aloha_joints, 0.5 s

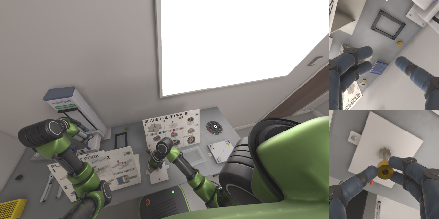R joints -27 -17 124 41 -102 101, 290 -33 892, 2 1 -100, 45 -89 0, 14, tips 0 -17 145, 12 14 146, -12 15 146. L joints 14 15 138 7 -106 -163, 503 274 1147, 18 -22 -96, 93 36 9, 32, tips 0 25 146, 12 -24 147, -12 -24 147. Torso joints 677. Base. Camera 106 -24 1678, 61 -21 -77, -32 -95 0
[0.236, 0.267, 2.408, 0.115, -1.846, -2.843, 0.25, 0.000, 0.025, 0.146, 0.012, -0.024, 0.147, -0.012, -0.024, 0.147, -0.476, -0.293, 2.169, 0.722, -1.783, 1.761, 0.11, 0.000, -0.017, 0.145, 0.012, 0.014, 0.146, -0.012, 0.015, 0.146, 0.677, 0.000, 0.000, 0.000]

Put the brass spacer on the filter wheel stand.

[0.236, 0.267, 2.408, 0.115, -1.846, -2.843, 0.25, 0.000, 0.025, 0.146, 0.012, -0.024, 0.147, -0.012, -0.024, 0.147, -0.476, -0.307, 2.046, 0.707, -1.679, 1.669, 0.00, 0.000, -0.010, 0.142, 0.012, 0.009, 0.144, -0.012, 0.009, 0.145, 0.677, 0.000, 0.000, 0.000]
